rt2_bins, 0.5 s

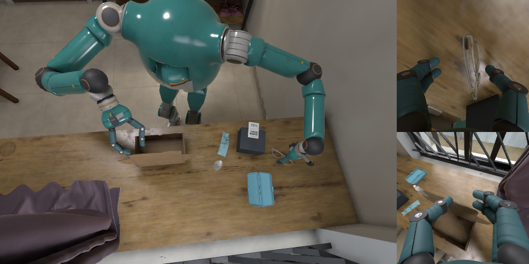R 492 -9 684, 55 57 -61, 72 -70 0, 37, tips 0 -28 146, 12 26 147, -12 26 147. L 277 624 396, -8 0 -100, 81 -58 -7, 85, tips 0 52 146, 12 -50 147, -12 -50 147. Base. Camera 617 217 1354, -33 -4 -94, -26 96 5

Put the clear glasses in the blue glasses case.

0 128 128 128 128 128 128 180 128 128 128 128 128 128 128 128 128 144 113 143 137 123 156 114 128 126 128 128 133 128 128 133 128 128 128 128
